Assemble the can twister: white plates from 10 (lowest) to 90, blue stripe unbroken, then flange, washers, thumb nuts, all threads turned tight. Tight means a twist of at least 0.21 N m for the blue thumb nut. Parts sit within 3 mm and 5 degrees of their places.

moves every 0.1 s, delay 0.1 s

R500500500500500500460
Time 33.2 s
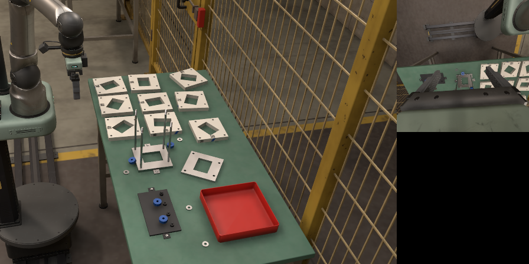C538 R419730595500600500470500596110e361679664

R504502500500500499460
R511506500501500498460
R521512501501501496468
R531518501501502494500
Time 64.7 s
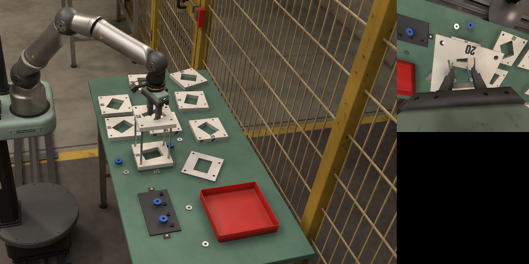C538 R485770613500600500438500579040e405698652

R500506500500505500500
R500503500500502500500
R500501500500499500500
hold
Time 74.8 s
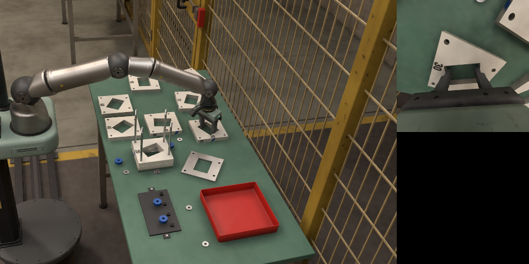C538 R542818664510599512427499568056e448737650

R500480499500501500500
R497466496500504499500
R492458493500508500500
R487453488500514500500
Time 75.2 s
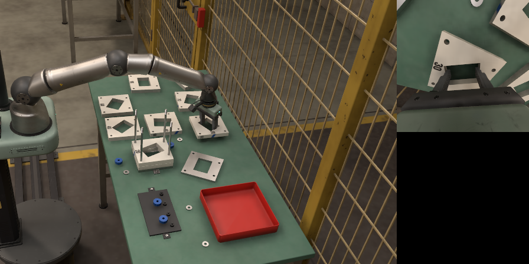C538 R541807663511599511430500572059e445729650

R483455484500519500500
R480455482500521500500
R480455482500522501500
R480455482500522501500
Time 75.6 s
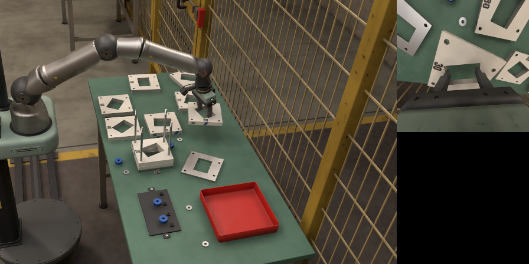C538 R533787656514599508454500589059e434713649

R480456481500521500500
R478460480500522500500
R476464478500522500500
R474471476500521501500
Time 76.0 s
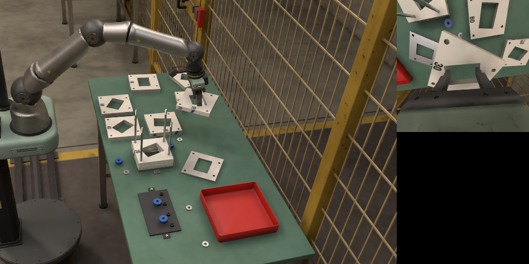C538 R524769647516599503487499599059e423701649

R471478473500521501500
R467486471499522500500
R464491469499522500500
R462495467500522500500
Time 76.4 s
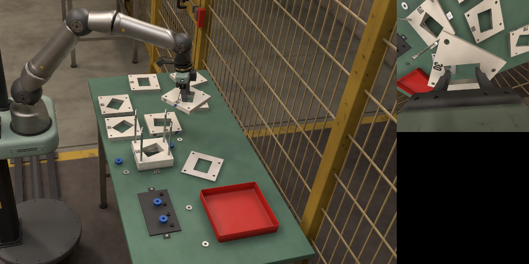C538 R510760635516599497521500598059e410691648

R462499466500522501500
R463500467500521501500
R466502470500520500500
R472504476500517500500
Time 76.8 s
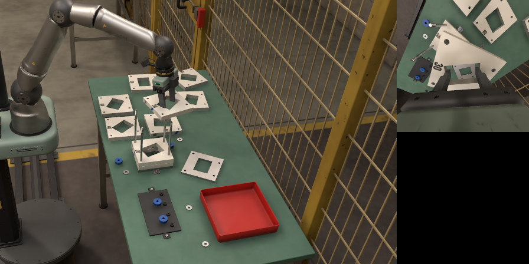C538 R494760620513599492552500585059e398685646

R479506483500513501500
R489507490500509501500
R495505495500506500500
R498503498
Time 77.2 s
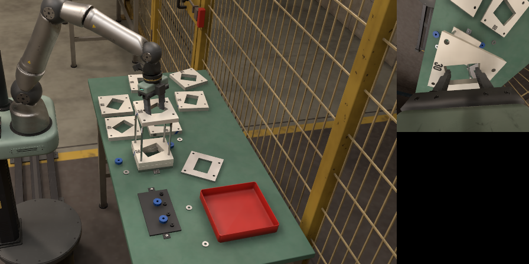C538 R486763613511599490567500574059e395684645

hold
hold
hold
hold
R499501501
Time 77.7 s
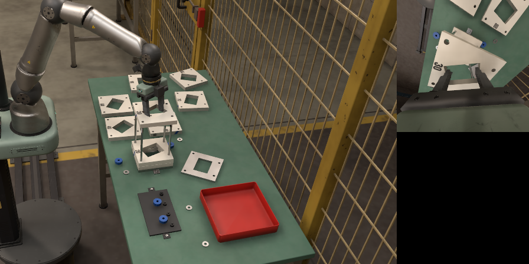C538 R486764613511599490568500574059e395684645

R499504502500501500500
R500507502
R500510501
R499515500500497500500
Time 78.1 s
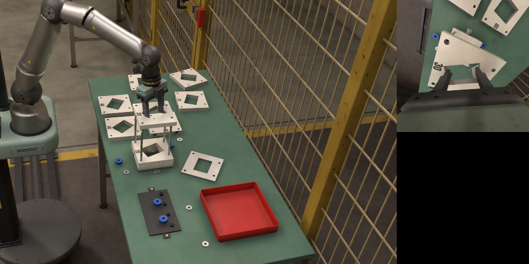C538 R485767613511599490568500573059e396684646

R500519500500496500500
R500514501500502500500
R500507501500505500500
R500502500500502501500
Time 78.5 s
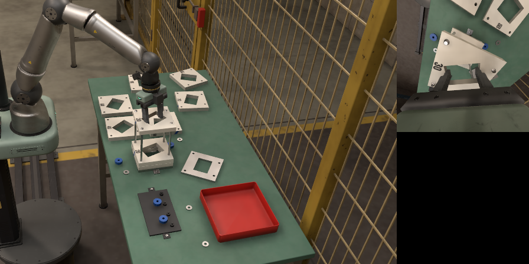C538 R485772613512599489569500572059e397685646

R500501501500499501500
R500500501500499500500
hold
hold
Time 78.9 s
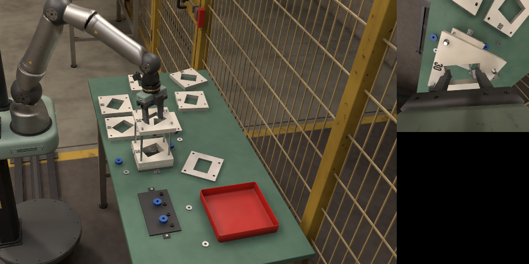C538 R485773613511599489568500573059e397685646

hold
R500508500
R500519500
R500533500
R500543500
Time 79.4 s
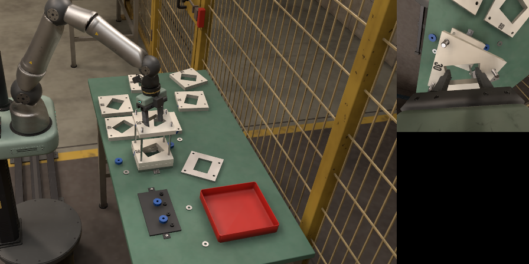C538 R485779613511599490568500573059e400686646

R500547500
R500545500
R500536500
R500526500
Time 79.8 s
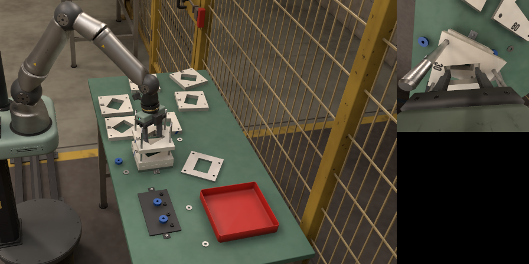C538 R485799613511599490568500573059e409691645

R499515501
R500509501
R500503500
hold
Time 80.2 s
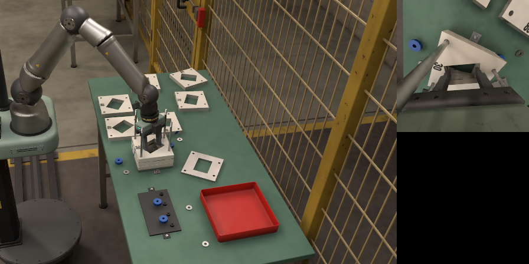C538 R485806613511599490568500573059e412692645

hold
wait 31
R500500500500500500490
R500500500500500500490
R500500500500500500490
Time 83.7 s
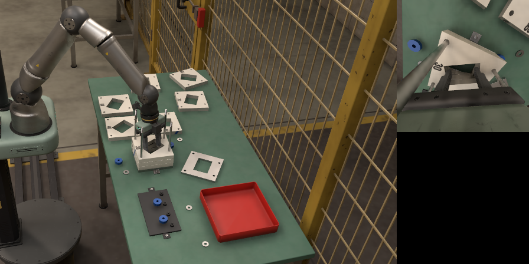C538 R485806613511599489568500573049e412692645

R500500500500500500490
hold
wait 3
R500498500
R500492500
